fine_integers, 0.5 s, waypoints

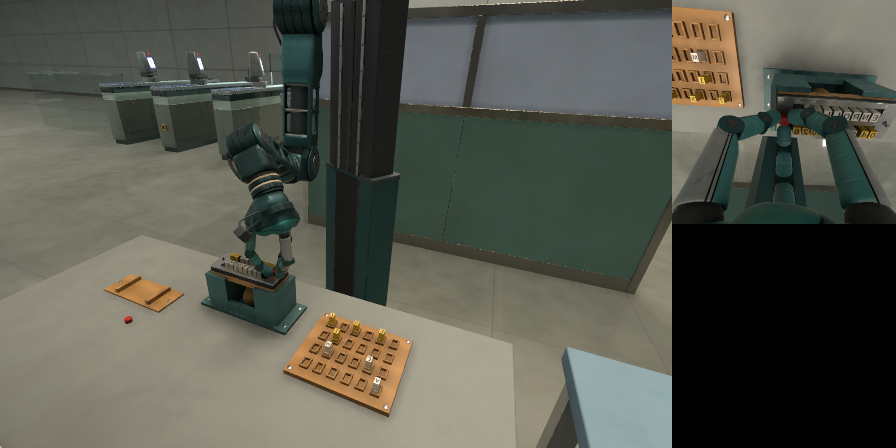R 294 241 121, 0 0 -100, 6 -100 0, 11, tips 0 -13 152, 12 7 152, -12 7 152. Base. Camera 526 756 486, -53 -73 -43, -81 58 2
29394,24131,12118,-31381,-974,-23,1105,0,-1345,15203,1231,711,15213,-1196,690,15218,0,0,0

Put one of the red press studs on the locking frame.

29406,24134,12139,-31382,-978,-25,1472,0,-1498,15206,1334,762,15217,-1317,753,15220,1,0,-4
